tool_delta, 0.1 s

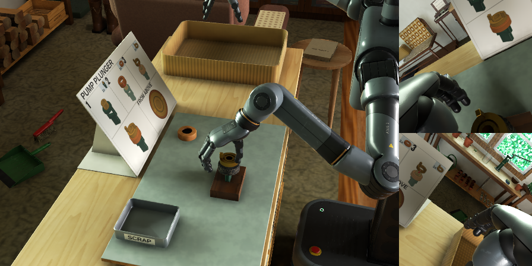R 72 676 1607, 0 100 0, -95 0 30, 96, tips 17 -13 122, 29 106 123, 6 107 125, -18 107 121. L 52 846 1044, 1 100 0, 99 -1 10, 63, tips 17 -6 123, 27 -85 125, 6 -85 124, -16 -85 121. Base. Camera 966, -1 59 81, 100 1 0

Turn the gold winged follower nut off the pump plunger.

R500500500 L501499502500500500496t504496501i500499500m500500500r500500500 B500500500
